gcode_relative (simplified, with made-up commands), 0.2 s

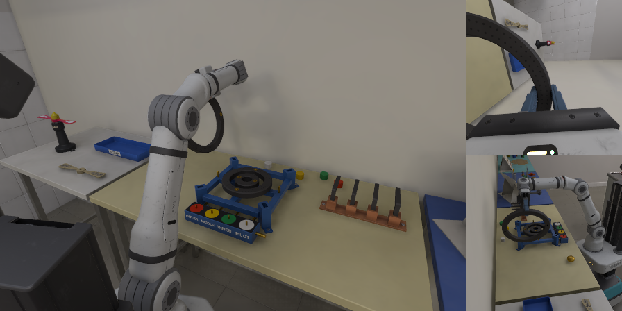R 671 72 355, 34 88 -33, 10 31 94, 26. Base. Camera -313 -282 560, 88 17 -43, 17 -98 -4

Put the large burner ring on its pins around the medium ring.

G91 G1 X-19.6 Y-18.5 Z-0.1 A-0.4 B-0.2 C-8.5 S13.4
